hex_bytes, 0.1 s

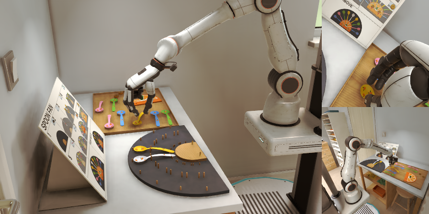R -96 554 1265, -1 100 -1, -97 -1 -23, 19, tips 21 46 176, 33 86 178, 9 87 178, -14 57 94, -30 55 85. Base. Camera 627, -1 39 92, 100 2 0

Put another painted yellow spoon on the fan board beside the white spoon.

74F8258337ED8028DCDBF800800800800800800800800800800800800800800800800800800
